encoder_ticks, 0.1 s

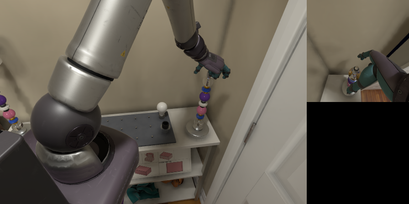R joints 32 39 17 100 92 -33 -33, 598 -248 368, 43 4 -90, 9 -100 0, 96, tips 16 -12 123, 24 106 124, 6 106 125, -10 40 66, -22 39 59. Torso joints 855. Base. Camera -117 -219 765, 74 23 -64, 30 -95 0
2411,2488,2245,3188,3094,1672,1671,96,16,-12,123,24,106,124,6,106,125,-10,40,66,-22,39,59,855,0,0,2048

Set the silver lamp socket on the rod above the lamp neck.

2420,2464,2239,3226,3073,1685,1695,76,15,5,124,24,94,125,6,94,125,-10,40,65,-21,40,59,855,0,0,2048
